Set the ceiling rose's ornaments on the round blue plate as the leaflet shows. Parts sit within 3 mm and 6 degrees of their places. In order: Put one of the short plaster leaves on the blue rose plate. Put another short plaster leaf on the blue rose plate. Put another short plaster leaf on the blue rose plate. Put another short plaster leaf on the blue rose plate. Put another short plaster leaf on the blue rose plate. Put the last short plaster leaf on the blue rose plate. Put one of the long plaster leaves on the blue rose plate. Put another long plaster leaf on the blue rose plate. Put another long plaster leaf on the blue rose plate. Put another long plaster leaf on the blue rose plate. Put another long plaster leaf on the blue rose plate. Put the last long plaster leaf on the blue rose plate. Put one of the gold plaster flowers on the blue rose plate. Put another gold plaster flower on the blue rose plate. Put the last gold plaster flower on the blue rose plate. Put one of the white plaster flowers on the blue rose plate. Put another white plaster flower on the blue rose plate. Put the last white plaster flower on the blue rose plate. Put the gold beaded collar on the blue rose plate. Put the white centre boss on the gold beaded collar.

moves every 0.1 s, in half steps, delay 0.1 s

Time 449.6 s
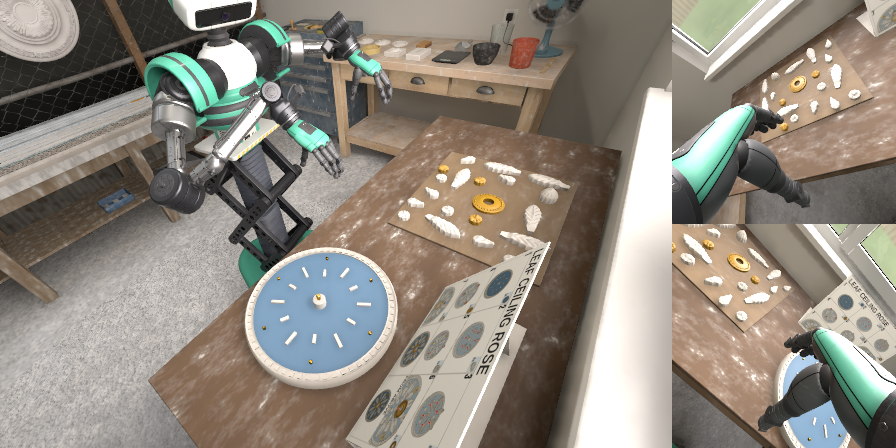C543 R479615431500600500590500456096t515488623i521606624m504606625r487607622l472604602e393603399 L518595496501600500410501544096t515512623i521394624m504394625r487393622l472396602e501577587

hold
R500504500 L500504500
R500512500e502520503 L500512500e503526493
R500524500e507538503 L500524500e505548489
R500538500e508550502 L502538499501500502500e508562487
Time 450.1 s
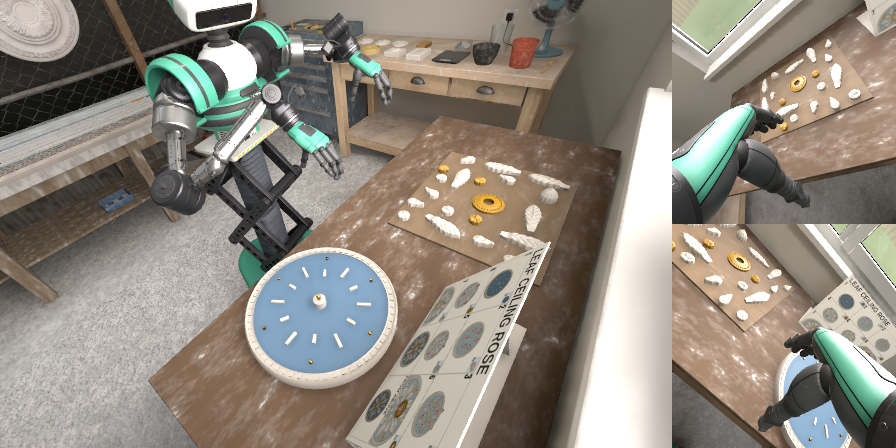C543 R479618432500600500590500456096t515488623i521606624m504606625r487607622l472604602e394607400 L518598496501600500410501544096t515512623i521394624m504394625r487393622l472396602e501582586

R502546499501500502500e508556502 L503546498e509566489
R502554499e507560503 L502554499e506570491
R500554500e504558502 L500554500e507568493
R500546500e506554498 L500546500e509562492
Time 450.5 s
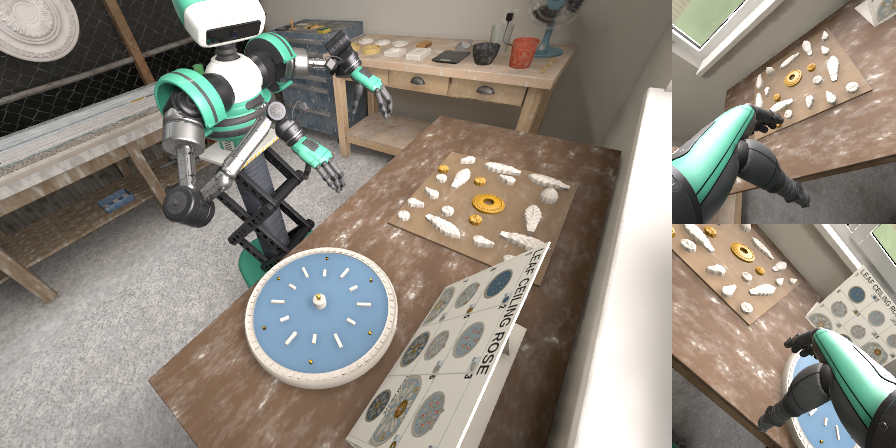C543 R479628431499600501590501456096t515488623i521606624m504606625r487607622l472604602e395616400 L519608496500600500410500544096t515512623i521394624m504394625r487393622l472396602e502593585

R500542500e511552498 L498542501e510558491
R500542500e511554498 L500542500e510558491
R500544500e511554498 L500544500501500502500e512560489
R500544500e511554498 L500544500e511560488
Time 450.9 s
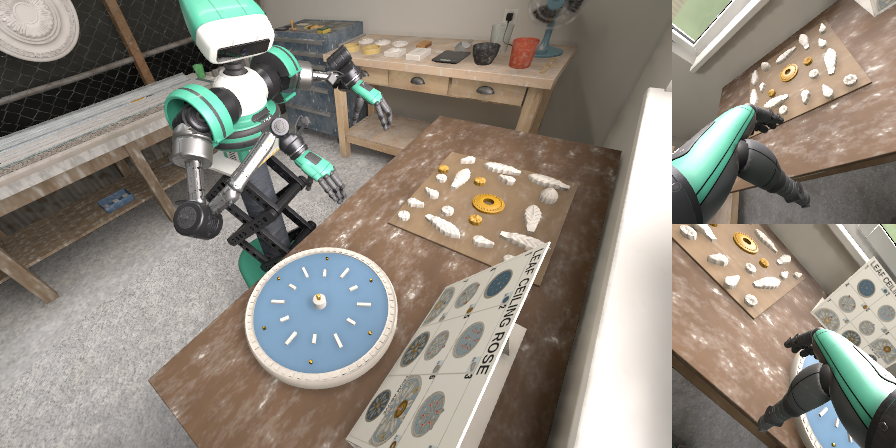C543 R479638431499600501590501456096t515488623i521606624m504606625r487607622l472604602e396628399 L519618496500600500410500544096t515512623i521394624m504394625r487393622l472396602e504607583

R500542500e512554497 L500542500e512558489
R500542500e512554497 L500542500e514558488
R498542501e516556499 L500542500e513560487
R501544502501500502500e518564502 L500542500e513560487
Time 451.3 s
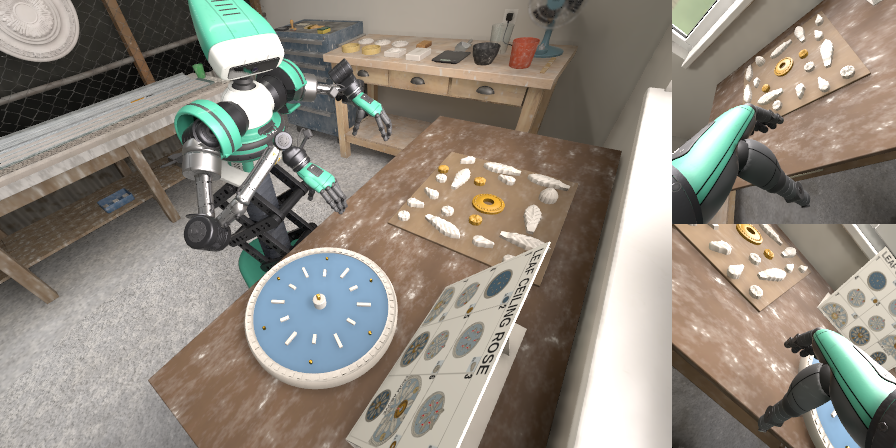C543 R479647431499600500590501456096t515488623i521606624m504606625r487607622l472604602e398640399 L518627496500600500410499544096t515512623i521394624m504394625r487393622l472396602e507619581

R504548499e521566505 L500540500e514558486
R505560497502500506500e514564503 L500540500e516560484
R505570497503500508500e509560499 L500538500e516558484
R505570497503500508500e508558497 L498536501e518550488
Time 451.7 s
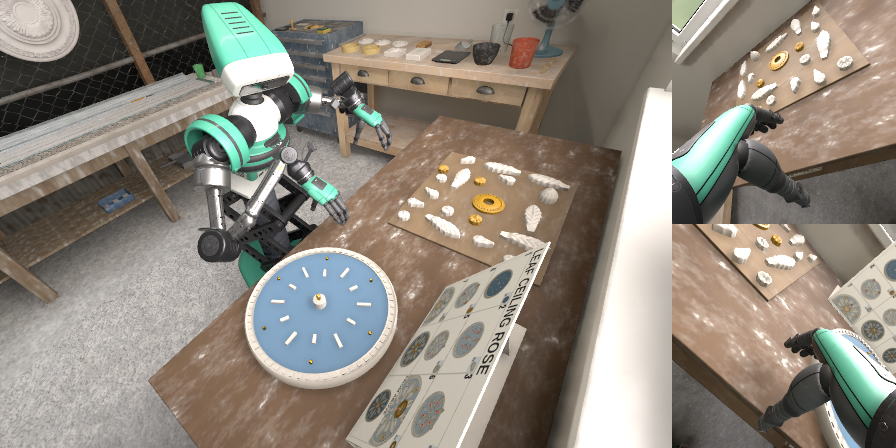C543 R480661431495600502590505456096t515488623i521606624m504606625r487607622l472604602e402657399 L519637496500600500410500544096t515512623i521394624m504394625r487393622l472396602e511636577

R505566497502500506500e509558496 L498532501e520538491
R504552499503500505500e517556496 L498522501499500498500e525530490
R500534500e512538497 L498512501e517516493
L499504498e508504497
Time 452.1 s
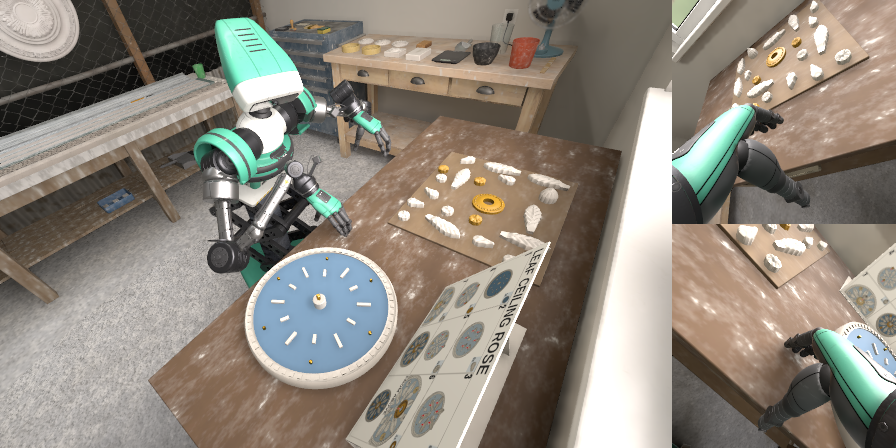C543 R481669431496600502590505456096t515488623i521606624m503607623r487607622l472604602e405667398 L518642496501600500410501544096t515512623i521394624m504394625r487393622l472396602e515642575

Rm501500503
R500528500
Rm501500504
Rm501500504
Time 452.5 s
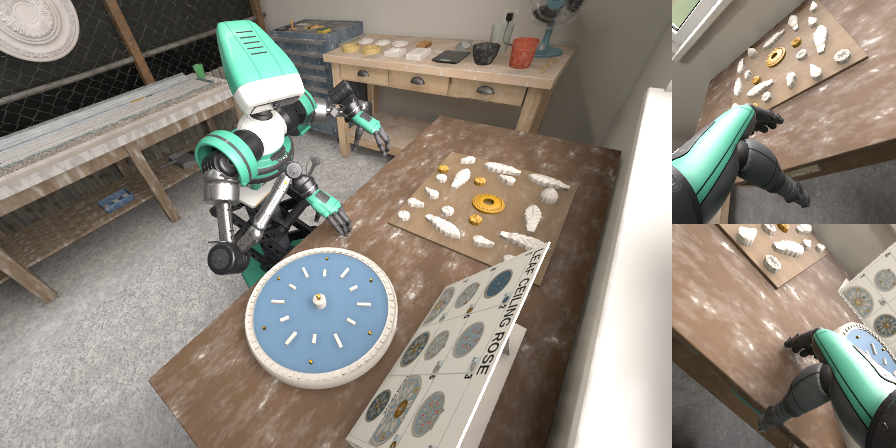C543 R481669431497600501590503456096t515488623i521606624m504606623r487607622l472604602e404667398 L517642496501600500410501544096t515512623i521394624m504394625r487393622l472396602e515642575

hold
Rm501501503 B501500499
B501499498
B502499496
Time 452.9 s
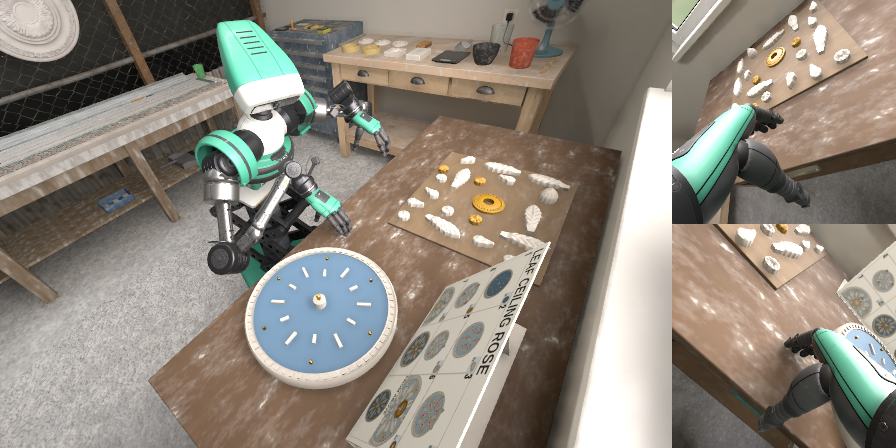C543 R481669431498600501590502456096t515488623i521606624m504606625r487607622l472604602e404667398 L518642496501600500410501544096t515512623i521394624m504394625r487393622l472396602e515642575

B503498495
B503497493
Rm498503502 B504497492
Rm495504502 B505497490
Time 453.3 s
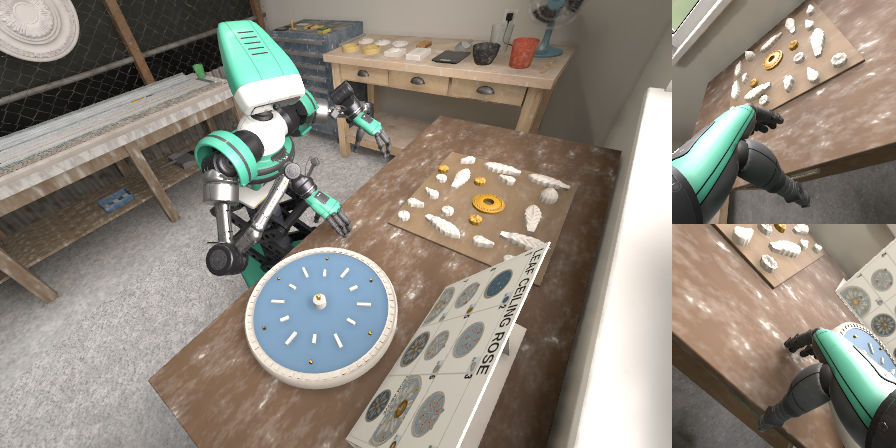C543 R480669429498600501590502455096t515488623i522606624m510605625r487607622l472604602e403667396 L518642493501600500411501546096t515512623i521394624m504394625r487393622l472396602e517642571

Rm493503502 B506496489
R498530489m492502502 B506495488
Rm491500502 B506495487
Rm491497502 B507495486
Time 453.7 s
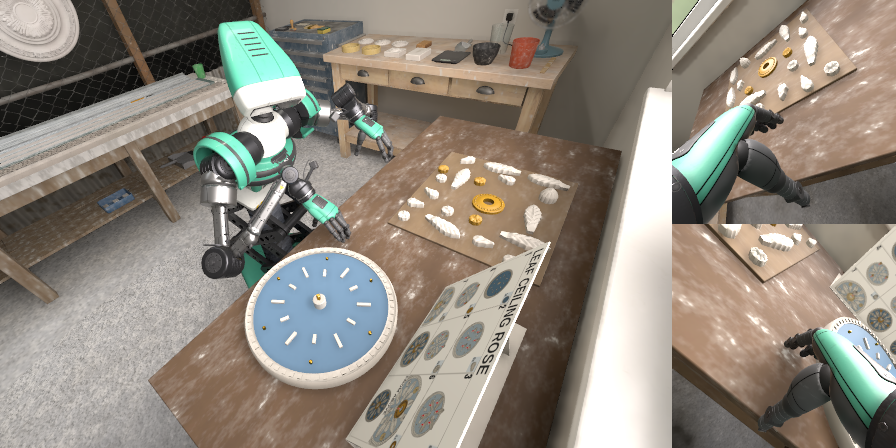C543 R479669424498600501588502453096t515488623i521606624m510612625r487607622l472604602e401667394 L519642486501600500413501549096t515512623i521394624m504394625r487393622l472396602e520642566

Rm490492503 B507495485
Rm492489503 B508495484
Rm492486504 B508495484
Rm492483504l496501500 B508494483
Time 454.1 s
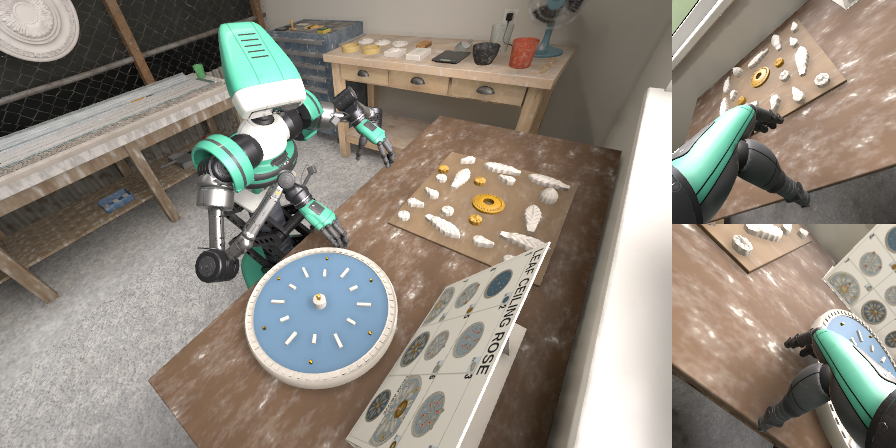C543 R477669418498600501587502451096t515488623i521606624m506616624r489607622l478604602e397667391 L519642478501600499415501553096t515512623i521394624m504394625r488393622l472396602e524642557

Rm493482504l494502499 B508493482
Rm493481503r498501500l491503499 B509493481
Rm494481503l490503499 B509493481
Rm495483503l488503499 B509493482
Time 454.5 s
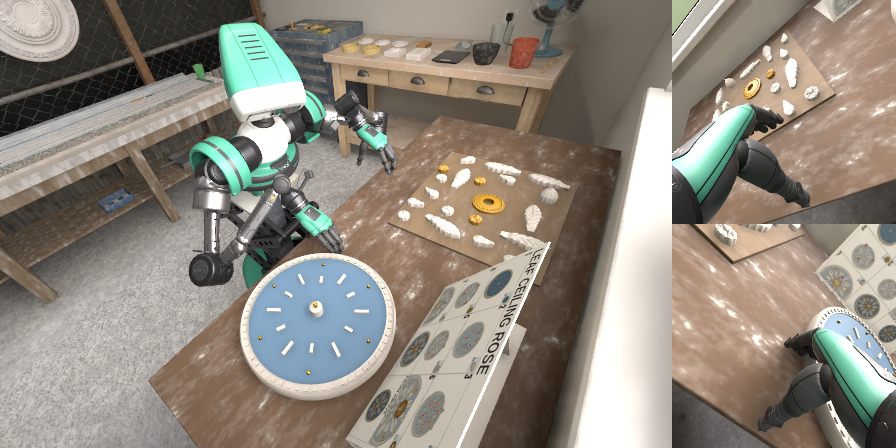C543 R474669410498600501585502448096t515488623i521606624m503609624r491606622l481600604e392667387 L519642467501600499418501558096t515512623i521394624m504394625r487393622l472396602e529642544

Rm496484503l487505498 B509494482
Rl485508496 L500500493 B509494482
Rm496489503l484510495 B509494483
Rm496492504r498499500l482511494 B509494483
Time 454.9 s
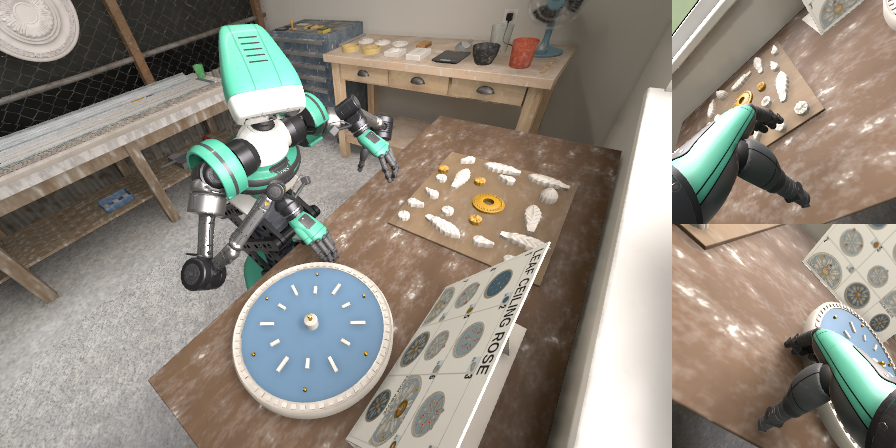C543 R470669402498600501582502443096t515488623i521606624m503600624r490608621l481598605e387667383 L519642457500600499421501562096t515512623i521394624m504394625r487393622l472396602e533642534

Rm496495504l481512494 B508494483
Rm495497504l480512493 B508494484
Rm495500503l480512492 B508495485
Rm494502503l480512492 B507495486
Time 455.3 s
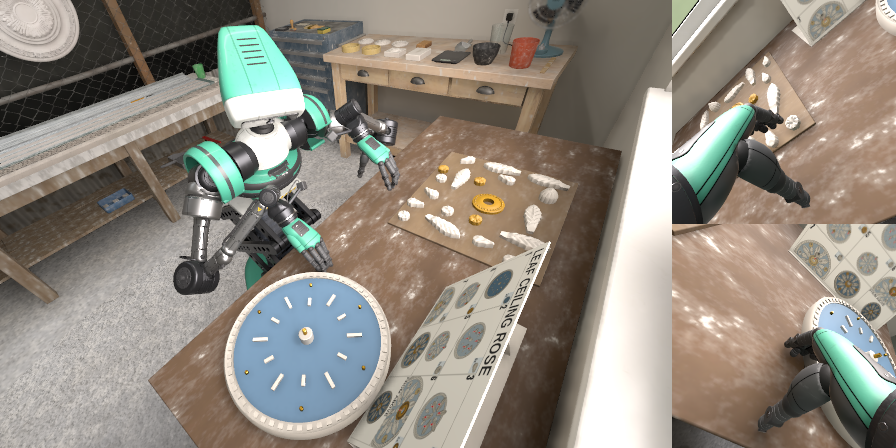C543 R467669395498600501579502439096t515488623i521606624m504598626r488608621l477601604e383667380 L518642447501600499424501566096t515512623i521394624m504394625r487393622l472396602e535642523

Rm494503502l481511492 B506495487
Rm494505502l482512491 B506496488
Rm494506502l482512490 B506496489
Rm494506502l483513490 B505496491
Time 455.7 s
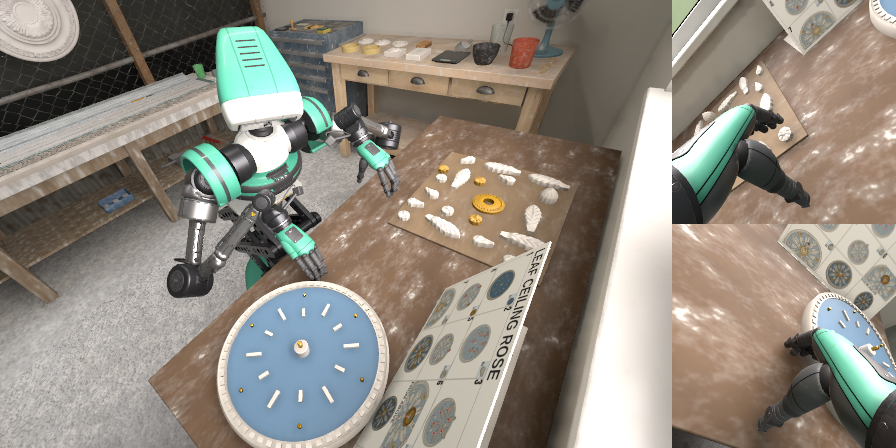C543 R464669391498600502577502436096t515488623i521606624m504601625r488607621l474603603e380667379 L517642441501600499427501568096t515512623i521394624m504394625r488393622l472396602e537642517

Rm493506502 B504497492
Rm493505501l501498501 B504498493
Rm493505501r496501500l508492506 B503498495
Rm492504500r494502500l509492506 B502499496
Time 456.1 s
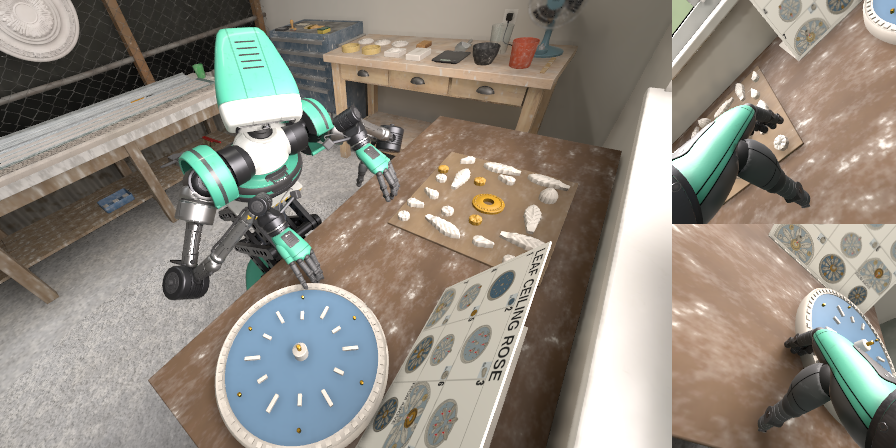C543 R462669387498600501575502434096t515488623i521606624m505605626r494605621l462611597e378667377 L516642436500600499428501570096t515512623i521394624m504394625r487393622l472396602e538642512

Rl508495504
Rr492502500l506496503 B501499498
Rr491502500l504496502
Rm491501500r490502500l502499501 B501499498
